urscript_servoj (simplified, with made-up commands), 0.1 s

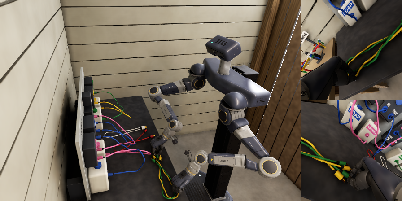R joints 7 69 -110 96 29 -84 108, 422 31 16, 0 0 -100, 100 -7 0, 0, tips 15 39 124, 16 55 126, 6 44 71, -9 40 63, -21 39 57. L joints 98 63 -122 118 19 -54 47, 384 322 17, -1 10 -99, -100 -7 0, 0, tips 15 -42 126, 16 -55 126, 6 -43 75, -10 -40 66, -22 -39 60. Torso joints 600. Base. Camera 733 996 1014, -23 -83 -51, -97 25 2
right: servoj([0.1190, 1.2002, -1.9149, 1.6804, 0.5112, -1.4632, 1.8828])
right: rq_move(255)
right: set_thumb([0.015, 0.039, 0.124])
right: set_index([0.016, 0.055, 0.126])
right: set_middle([0.006, 0.044, 0.071])
right: set_ring([-0.009, 0.040, 0.063])
right: set_little([-0.021, 0.039, 0.057])
left: servoj([1.7059, 1.0938, -2.1207, 2.0547, 0.3347, -0.9449, 0.8251])
left: rq_move(255)
left: set_thumb([0.015, -0.042, 0.126])
left: set_index([0.016, -0.055, 0.126])
left: set_middle([0.006, -0.043, 0.075])
left: set_ring([-0.010, -0.040, 0.066])
left: set_little([-0.022, -0.039, 0.060])
set_torso([0.600])
set_base([0.000, 0.000, 0.0000])

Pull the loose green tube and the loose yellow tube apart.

right: servoj([0.1185, 1.2004, -1.9141, 1.6794, 0.5122, -1.4629, 1.8816])
right: set_thumb([0.017, 0.056, 0.118])
right: set_index([0.019, 0.038, 0.119])
right: set_middle([0.006, 0.043, 0.069])
right: set_ring([-0.009, 0.040, 0.061])
right: set_little([-0.020, 0.040, 0.055])
left: servoj([1.7054, 1.0923, -2.1230, 2.0493, 0.3339, -0.9429, 0.8245])
left: set_thumb([0.016, -0.055, 0.120])
left: set_index([0.019, -0.038, 0.120])
left: set_middle([0.006, -0.043, 0.072])
left: set_ring([-0.010, -0.040, 0.063])
left: set_little([-0.021, -0.039, 0.057])
set_base([0.000, 0.000, 0.0002])
